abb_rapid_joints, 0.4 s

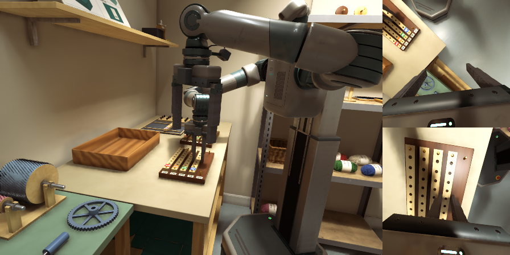R joints 68 7 -86 99 69 -95 23, 500 78 823, 0 0 -100, -92 38 0, 28. L joints 98 62 -85 92 -86 101 -119, 603 460 1065, 0 -1 -100, -50 87 0, 128. Torso joints 711. Base. Camera 708 1022 1229, -17 -95 -26, -99 16 5
T_ROB_R: MoveAbsJ [67.8,7.3,-85.5,99.4,68.5,-94.8,22.9], vmax, fine, tool0;
T_ROB_R: g_MoveTo 27.8;
T_ROB_L: MoveAbsJ [97.6,61.7,-85.3,92.4,-85.8,100.9,-118.7], vmax, fine, tool0;
T_ROB_L: g_MoveTo 128.0;
Set_torso [711.4];
Set_base [0.0,0.0,0.0];

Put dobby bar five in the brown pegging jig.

T_ROB_R: MoveAbsJ [69.7,7.8,-83.8,101.4,70.8,-96.8,23.8], vmax, fine, tool0;
